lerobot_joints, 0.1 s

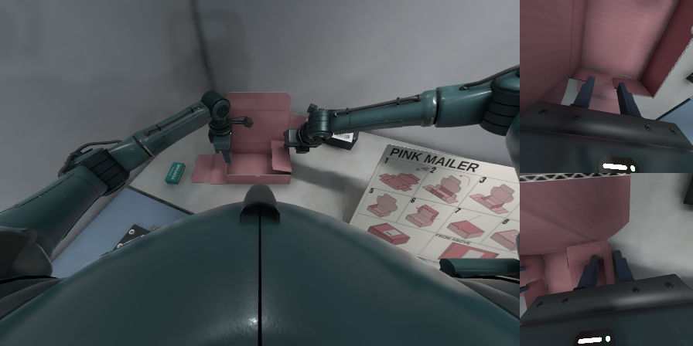R joints 92 33 -121 99 54 -44 84, 539 -119 92, 48 16 -86, 9 -99 -14, 29. L joints 57 23 -65 80 57 -93 -40, 514 115 75, 3 -1 -100, -100 -2 -3, 41. Torso joints 449. Base. Head 0 56. Camera 98 -1 565, 56 0 -83, 0 -100 0
{"right_j1.pos": 91.6, "right_j2.pos": 32.6, "right_j3.pos": -121.0, "right_j4.pos": 98.7, "right_j5.pos": 53.9, "right_j6.pos": -43.8, "right_j7.pos": 84.4, "right_grip.pos": 27, "left_j1.pos": 56.7, "left_j2.pos": 22.7, "left_j3.pos": -64.6, "left_j4.pos": 79.5, "left_j5.pos": 57.2, "left_j6.pos": -92.6, "left_j7.pos": -40.2, "left_grip.pos": 37, "t1.pos": 449.0, "forward.pos": 0.0, "left.pos": 0.0, "turn_left.pos": 0.0, "pan.pos": 0.0, "tilt.pos": 56.0}

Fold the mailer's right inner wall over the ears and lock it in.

{"right_j1.pos": 89.2, "right_j2.pos": 31.7, "right_j3.pos": -120.6, "right_j4.pos": 97.6, "right_j5.pos": 50.0, "right_j6.pos": -43.0, "right_j7.pos": 86.6, "right_grip.pos": 38, "left_j1.pos": 55.8, "left_j2.pos": 22.0, "left_j3.pos": -65.1, "left_j4.pos": 77.1, "left_j5.pos": 57.9, "left_j6.pos": -92.1, "left_j7.pos": -41.6, "left_grip.pos": 37, "t1.pos": 448.2, "forward.pos": 0.0, "left.pos": 0.1, "turn_left.pos": 0.0, "pan.pos": 0.0, "tilt.pos": 55.9}
